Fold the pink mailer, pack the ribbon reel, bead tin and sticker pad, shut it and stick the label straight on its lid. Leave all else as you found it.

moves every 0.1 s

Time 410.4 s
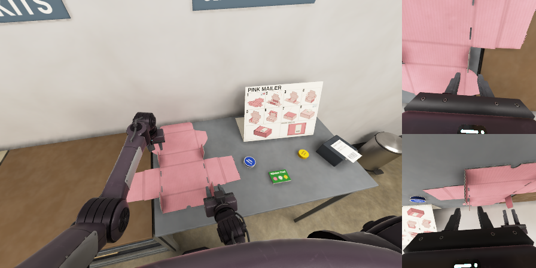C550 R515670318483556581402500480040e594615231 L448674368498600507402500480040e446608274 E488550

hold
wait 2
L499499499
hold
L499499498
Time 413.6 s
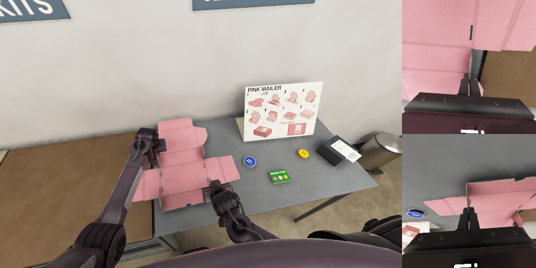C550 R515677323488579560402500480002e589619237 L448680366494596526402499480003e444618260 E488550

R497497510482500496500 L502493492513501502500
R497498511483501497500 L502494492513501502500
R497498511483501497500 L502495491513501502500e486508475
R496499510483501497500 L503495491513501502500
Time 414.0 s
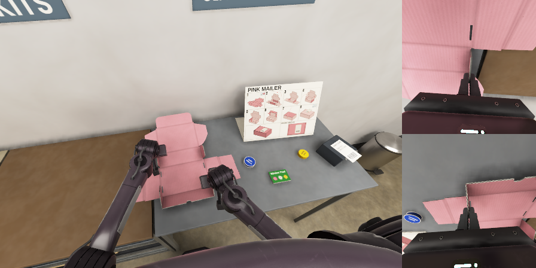C550 R514676328494595532402501479002e573625240 L449677363489588547402499480003e438623248 E488550

R496500511483501497500 L503496491513501502500
R496502513485501497500 L503496491513501502500
R495505516489501498500 L503497490513501502500
R494509518494502500500 L505498489511501502500
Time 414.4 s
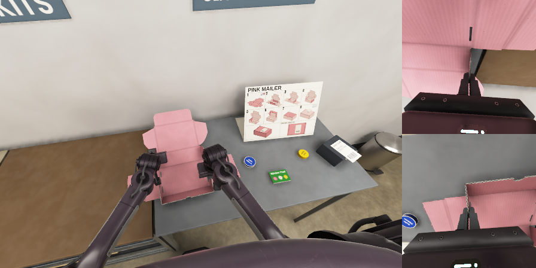C550 R513677334499600508402501479003e558627250 L449676360486576564402499479003e432624238 E488550

R494513520498501501504 L506499487508502501500
R495517519 L507501484505502500500
R495520517 L509503481
R496518512503502500504 L510506479
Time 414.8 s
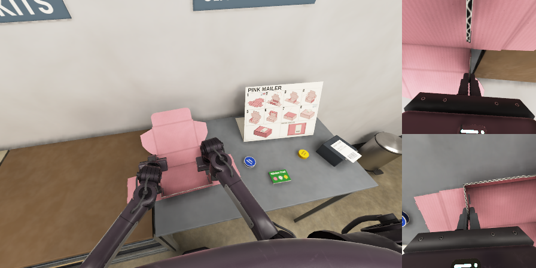C550 R512682340499600505402500479004e552626257 L450675355484568571402500478003e430625231 E488550

R497513508 L510509477
R498509504 L510513476498503500500
R498506502 L508515479499503500500
L507517482502502501500
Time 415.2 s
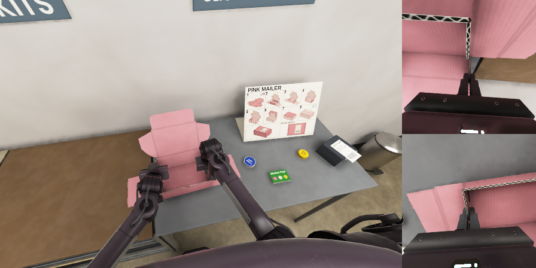C550 R511686344499600506402500479004e551626259 L452677347485566573402501479003e428625225 E488550

L506518485506502502500
L505516489509502503500
L504514493511502503500
L503511497509502503500
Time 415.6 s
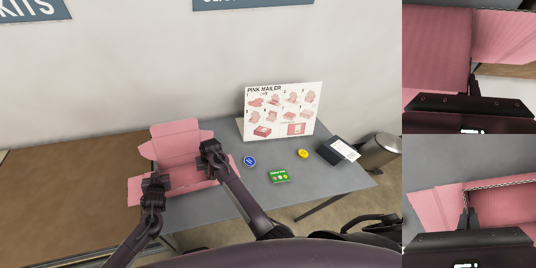C550 R511686345499600506402500480003e551626260 L453680343482553583402500479003e428625221 E488550

L502509498
hold
hold
L501508497
L502510496e499500502
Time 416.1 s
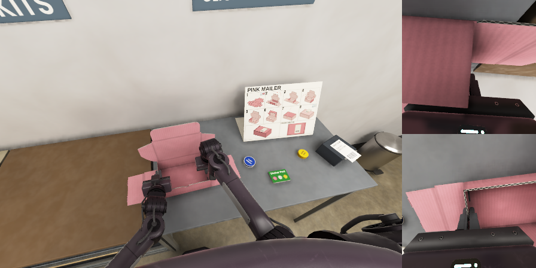C550 R511686344499600506402500480003e551626260 L453681342482549585402500480003e429625220 E488550

L502511495e499500502
Le500501501
hold
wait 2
R499502500501501500540 L501510496500501501490
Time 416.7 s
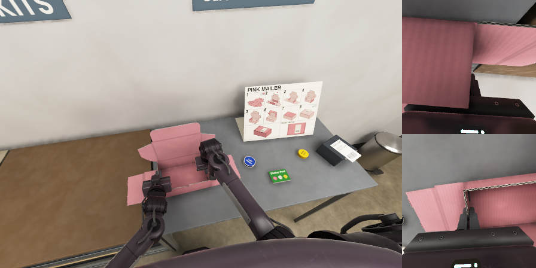C550 R511686344499600506402500480003e551626260 L453681342482550585402500480003e428625221 E488550

R499502500501501500540
R498503500500501500540
R499502500500501500540
R500500500501500500528
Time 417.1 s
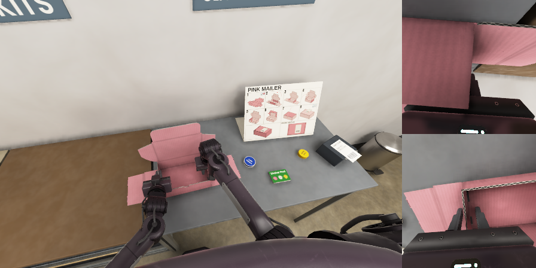C550 R510687344499600506402500480037e551626260 L454681342482550585402500480002e428625220 E488550

hold
hold
hold
R500493500
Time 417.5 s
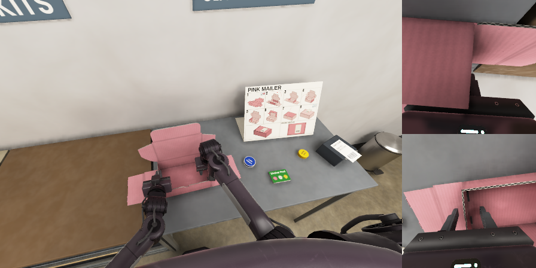C550 R510687344499600507402500480050e551626259 L454681342482550585402500480002e428625220 E488550

R500481499501500501500
R504471500503500501500
R510464502504500501500
R521468507505499501500
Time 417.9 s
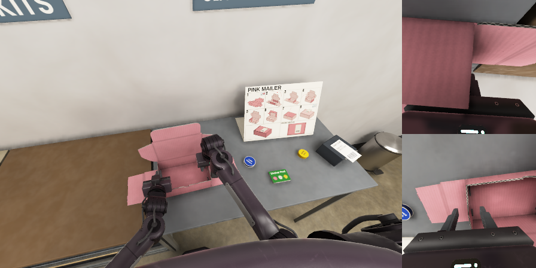C550 R512678344498599510402500480050e554626257 L454681342483550585402500480002e428625220 E488550

R536482513507499502500
R547494516508499502500 L501510496500500500500
R552498517508499502500 L500510496500500498500
R552499518508499502500 L500510495500501497500
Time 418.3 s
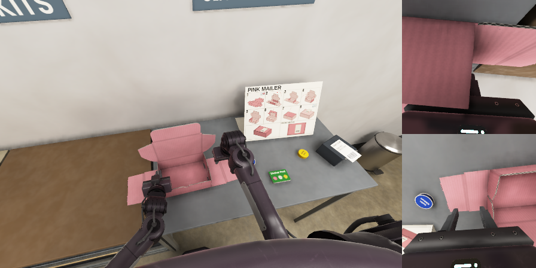C550 R531670351494597522402499478050e555627252 L453681342483550585402502480002e428625220 E488550

R552499519509499501500 L499510495501501495500
R549503517508499501500 L498509495501501493500
R544511514507499501500 L498509495502501493500
R533521511505499501500 L499509495501500495500
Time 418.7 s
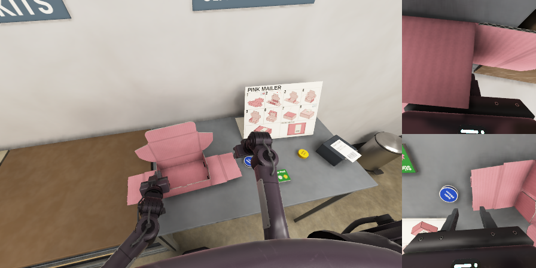C550 R552673358491594533403499476050e549626250 L452681341488549586403511480002e426624218 E488550

R520532506
R510529502
R504514500
hold
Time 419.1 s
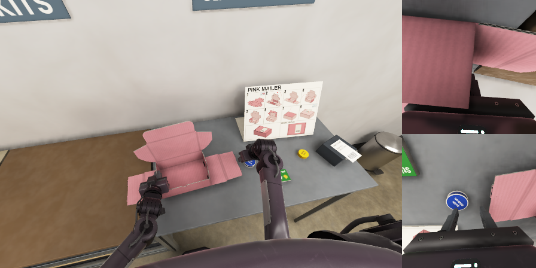C550 R558683360491593534403499476050e549626252 L452681341489549586403513480002e425624217 E488550

hold
hold
hold
R497504495500501500500
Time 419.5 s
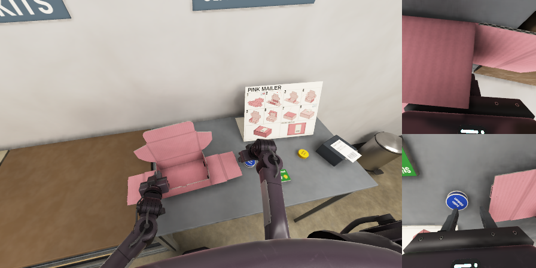C550 R558683360491593535403500476050e550626252 L452681341489549586403513480002e425624217 E488550

R493506492500502500500
R490501493
R489493495
R490485496 L501509496500500501500
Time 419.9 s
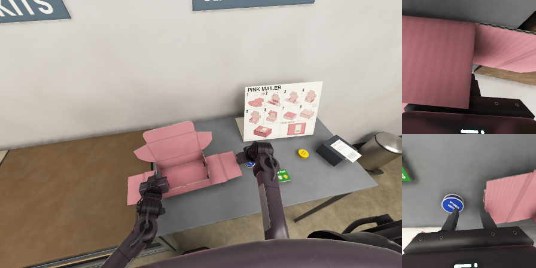C550 R555684358492593535402500478049e550627249 L452681341489549586403513480002e425624217 E488550

R487478496 L501509496500500502500
R482473495 L502509497499500503500
R477470494 L502510497499500504500
R472470493 L502510497499501505500
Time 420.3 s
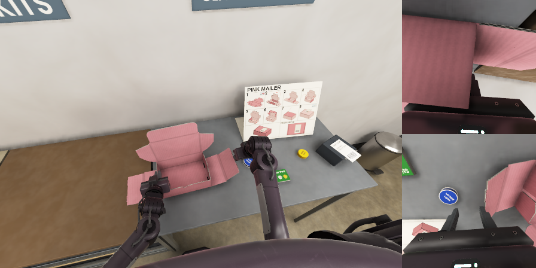C550 R549672356492593535402500478050e550627247 L453681341486550586402507480003e426624219 E488550

R468473492 L502510497498501506500
R462476491 L501510497499500505500
R458479490 L501509497499500503500
R455483489
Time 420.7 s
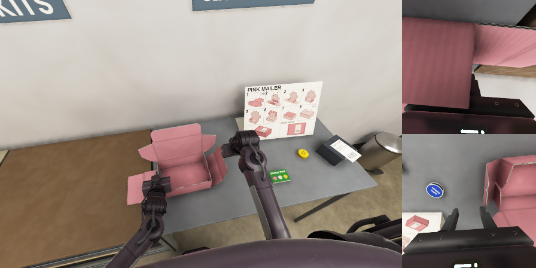C550 R533661353492593535403500478050e556627247 L453681342483550585402501480002e428625220 E488550

R454489489
R458499491501500500500 L500509497500500501500
R462509494502500501500
R468519496503500501500
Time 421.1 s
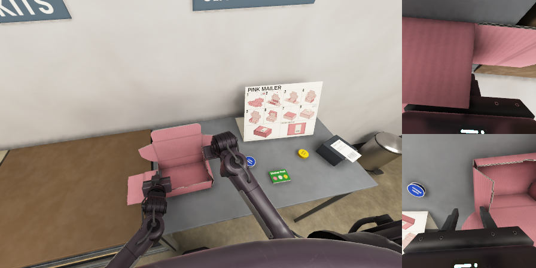C550 R515660349492593536402500478050e562627252 L454681342483550585402501480002e428625220 E488550

R473526499505499501500
R481533502506499502500
R489537506506500502500
R494538507507500501500
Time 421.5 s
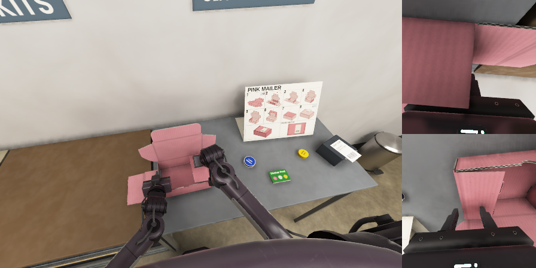C550 R506674350490590543403500477050e563626253 L454681342483550585402501480002e428625220 E488550

R498535509507500501500
R505529510507500502500
R511522510506500502500
R510512506504500501500
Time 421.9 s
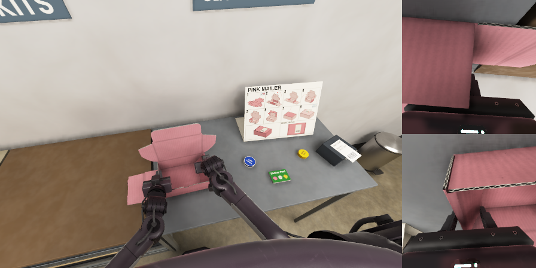C550 R507686354488585552403500477051e564626251 L454681342483550585402501480002e428625220 E488550

hold
hold
R502500500500500500460
R501500500500500500460
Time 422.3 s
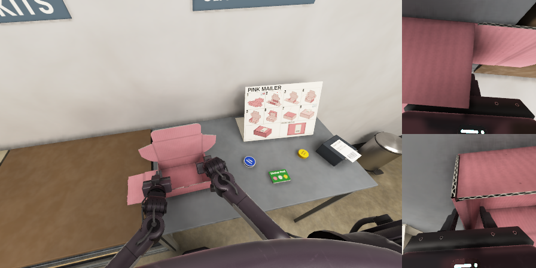C550 R508687355487584553403499477051e564626251 L454681342483550585402501480002e428625220 E488550

R501500500500501499460
R501499500500501499460
R504500502500501500467
hold
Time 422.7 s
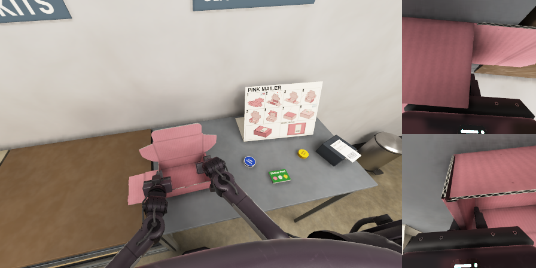C550 R508687355486584552403498477022e563627251 L454681342484550585402501480002e428625221 E488550

R503501501501500498500
L498509497
hold
hold
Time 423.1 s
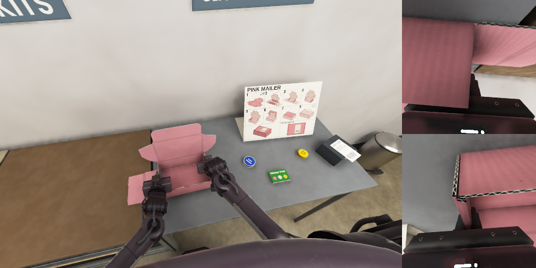C550 R509687355487584553403500478009e564626251 L454681342483550585402501480002e428625220 E488550

hold
hold
R500503500501500493507 L498509497500500501507
R502505501503500488500
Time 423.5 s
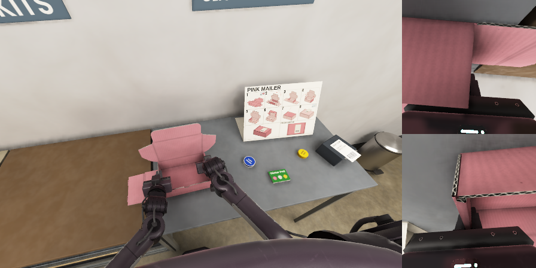C550 R509687355489584554403502477010e564626253 L454681342483550585402501480002e428625221 E488550

R503510500502500489500
R502517500502501493507 L499509497500500501540
R502523500 L499509497501500501540
R502524499500501496507 L499509497501501501534
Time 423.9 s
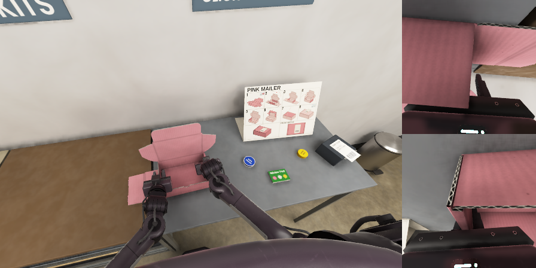C550 R509689357495583555403509477015e565626257 L454681343483550585402501480038e428625222 E488550

R502523499 L499504495499501501500
R501522499 L499497491497500501500
L497483485495500499500
R501520500 L492470484491500498500
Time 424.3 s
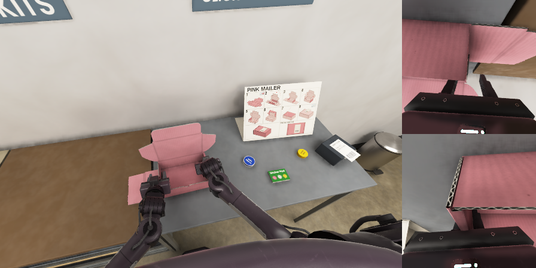C550 R509690357495584554403509477015e564626258 L453676337484557581402500480050e426624218 E488550

R500516500501501501500 L477478485486499497500
R499511499500501504500 L461490489483499496500
R498506500501500506500 L451496491482499496500
R498501500501499508507 L448497490481499496500
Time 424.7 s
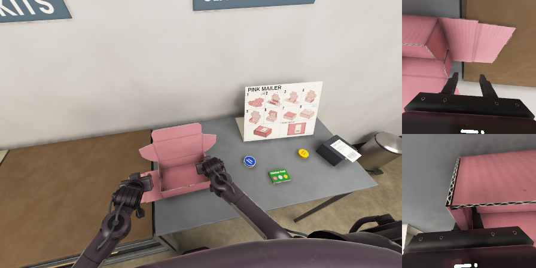C550 R509689355492585552403504478014e564626254 L439671331486573567402501479050e418620211 E488550

R500501501501499508500 L449498488481499496500
R502502500500500507507 L450498487482499497500
R502502500500500507507 L453503486483500497500
R502502499500500507500 L457509488484500497500
